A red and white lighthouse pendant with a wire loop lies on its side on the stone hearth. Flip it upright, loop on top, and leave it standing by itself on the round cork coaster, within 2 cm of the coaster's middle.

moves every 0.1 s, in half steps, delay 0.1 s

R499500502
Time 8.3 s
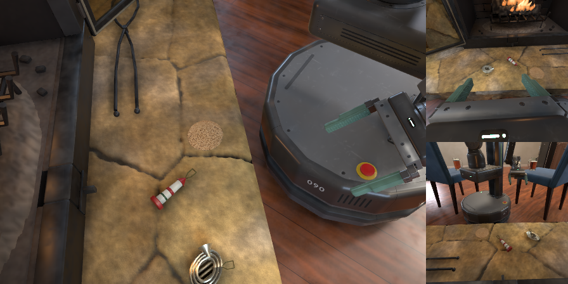C557 R545625319417554487481496598110e593505313

R493504505500506497500
R485510509496516492500
R477516515496524486500
R473520517495528483500
R471522520495532483500
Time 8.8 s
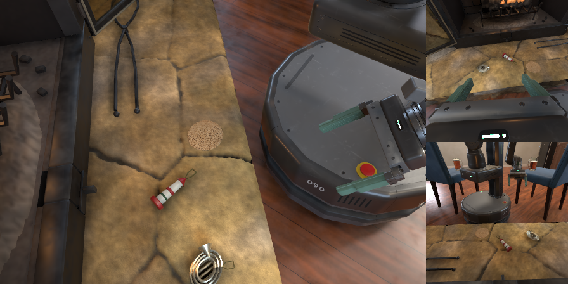C557 R541628321420560496495499600110e589504313

R471524520495532483500
R472522519493532484500
R474522520491532482500
R475522518491532482500
R475522518491532485500
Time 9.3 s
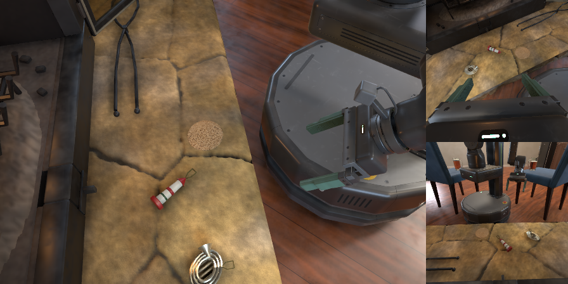C557 R534635326432572515525503597110e576503314

R475522518490532484500
R473522517490532484500
R473520517490532484500
R476520517489530486500
R476520517487530487500
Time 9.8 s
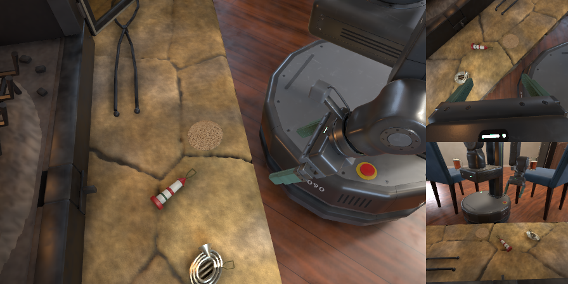C557 R527641330451583526554506584110e561502317

R476522517486532486500
R475522515486532486500
R475520515486530486500
R475520515486530486500
R475522515484532487500
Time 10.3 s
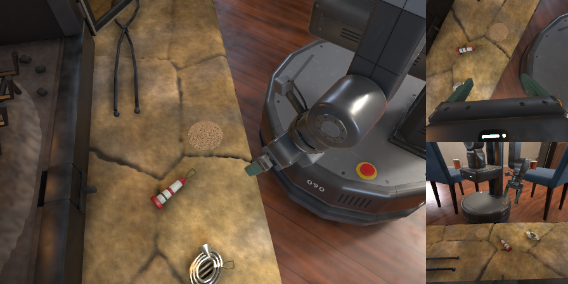C557 R520647335470592526577507563110e546503321

R476522514485532490500
R474520513485532490460
R473520511483530489500
R471520513482530491500
R471520513482532493500
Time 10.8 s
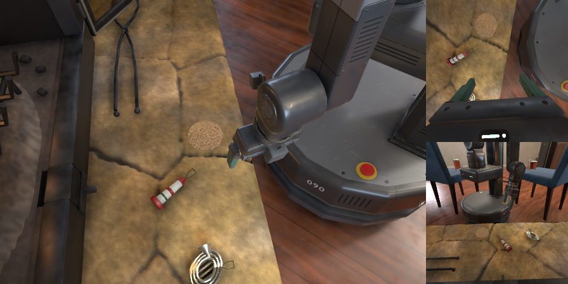C557 R512653338487598518593505536089e532506327

R473522511482532493500
R474520510482528493500e470516512
R475516508484526495500e482514506
R477516507485524496500e481512508
R471518507483526496500
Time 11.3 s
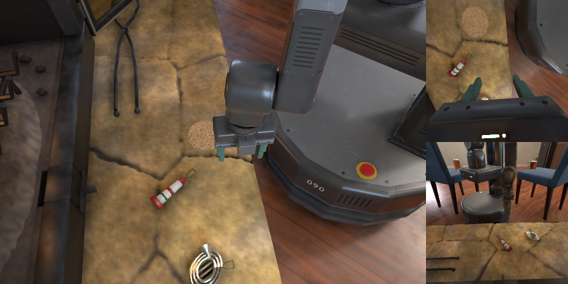C557 R505659341496600504600503509070e522510332

R469520506480530496500
R468522508480530496500
R465522508480530499500
R464522507479530501500
R462522505477530502500
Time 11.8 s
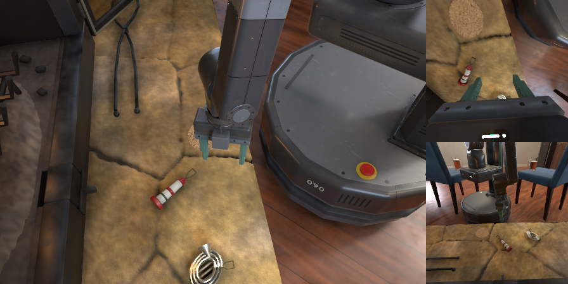C557 R495665343497599486598501481070e510514341

R459522506479530504500
R459522506478530505500
R458520504478530508500
R456522503478528508500
R456520503478526511500
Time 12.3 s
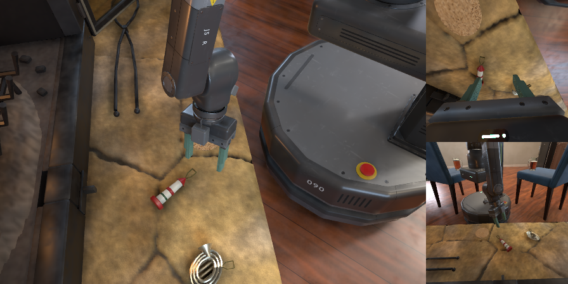C557 R484671344485594469589499454070e493521359

R458520502479526514500
R455520502477526515500
R455522502479526516500
R460518498482522516500
R468514498486518514500
